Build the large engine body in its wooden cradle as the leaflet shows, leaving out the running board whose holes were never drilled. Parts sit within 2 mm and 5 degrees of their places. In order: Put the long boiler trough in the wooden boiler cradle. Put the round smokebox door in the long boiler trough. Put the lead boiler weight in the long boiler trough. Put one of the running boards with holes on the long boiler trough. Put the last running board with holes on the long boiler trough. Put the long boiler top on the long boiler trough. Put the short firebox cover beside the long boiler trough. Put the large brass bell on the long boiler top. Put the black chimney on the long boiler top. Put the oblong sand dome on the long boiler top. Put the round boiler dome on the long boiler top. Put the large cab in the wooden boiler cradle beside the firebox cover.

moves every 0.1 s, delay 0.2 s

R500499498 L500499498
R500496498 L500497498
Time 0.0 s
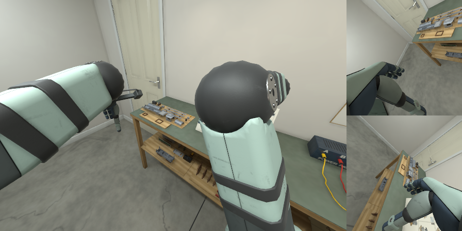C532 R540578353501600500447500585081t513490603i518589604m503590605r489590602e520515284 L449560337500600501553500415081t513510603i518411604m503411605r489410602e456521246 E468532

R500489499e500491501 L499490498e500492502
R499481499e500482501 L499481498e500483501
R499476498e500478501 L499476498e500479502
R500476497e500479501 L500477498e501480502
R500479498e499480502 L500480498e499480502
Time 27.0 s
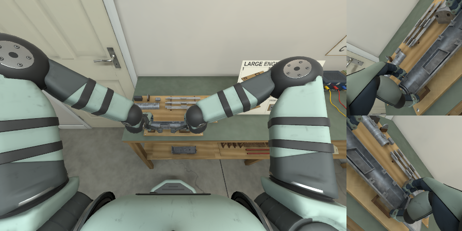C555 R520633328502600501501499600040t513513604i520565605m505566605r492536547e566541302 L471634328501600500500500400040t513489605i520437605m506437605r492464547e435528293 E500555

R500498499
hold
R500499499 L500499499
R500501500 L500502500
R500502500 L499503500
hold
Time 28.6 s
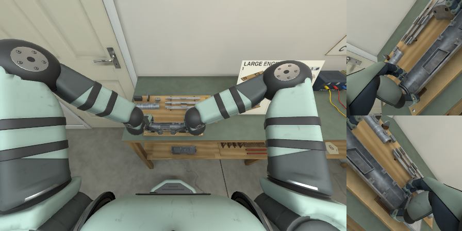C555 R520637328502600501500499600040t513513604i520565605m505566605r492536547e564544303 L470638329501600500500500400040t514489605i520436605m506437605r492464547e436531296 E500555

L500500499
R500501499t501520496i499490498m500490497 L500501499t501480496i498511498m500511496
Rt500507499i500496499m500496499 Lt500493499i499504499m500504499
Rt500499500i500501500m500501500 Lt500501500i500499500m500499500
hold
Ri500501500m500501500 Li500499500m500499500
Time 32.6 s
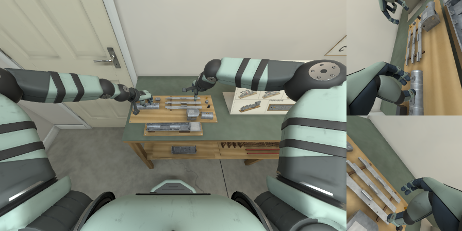C555 R532616367502600500500500600058t513504605i520574605m505575605r492534555e577541299 L464626359494598517426507433020t513477604i520445605m505444605r492466555e413537290 E500555

L496500522503518502500
L495499522503518502500
L495499522503518503500
L496499522503518503500
L496500521503518503500
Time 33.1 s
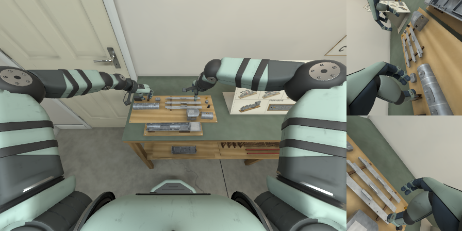C555 R532616367502600500500500600058t513504605i520574605m505575605r492534555e577541299 L461626372496597524407505463020t513477604i520444605m505444605r492466555e416543296 E500555

L496501520503518503500
L496504518503516502500
L497508515503513502500
L498512509502508501500
L500513503
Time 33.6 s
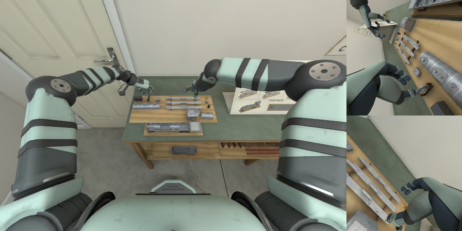C555 R532616367502600500500500600058t513504605i520574605m505575605r492534555e577541299 L459627383499595530400501495020t513477604i520444605m505444605r492466555e424554303 E500555

L500508499
hold
L500499498
R500500499
R500500499
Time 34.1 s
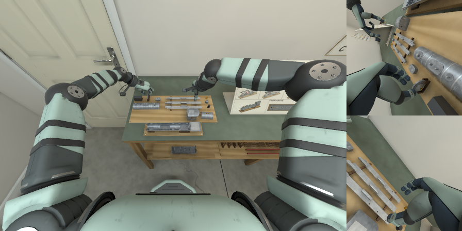C555 R532616367502600500500500600058t513504605i520574605m505575605r492534555e577541299 L458632385500595531400500499020t513477604i520444605m505444605r492466555e426561306 E500555

hold
L500503499
L500509499501499501500
L500513498
L500514498
L500510498
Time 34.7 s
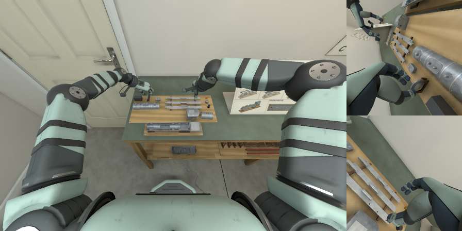C555 R532616367502600500500500600058t513504605i520574605m505575605r492534555e577541299 L458634386499595532400500499020t513477604i520444605m505444605r492466555e427562306 E500555

hold
hold
hold
Lt500497500i500503500m500503500
Lt500496500i500504500m500504500
Li500504500m500504500
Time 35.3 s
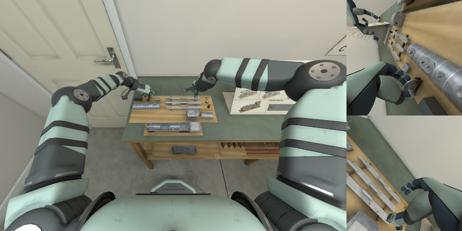C555 R532616367502600500500500600058t513504605i520574605m505575605r492534555e577541299 L458638386499595532400499498020t513477604i520444605m505444605r492466555e427565306 E500555

Lt500496500i500504500m500504500
Lt500497500i500504500m500504500
Lt499497500i500505500m500504500
Lt499497500i500505500m500505500
Lt500496500i500505500m500505500
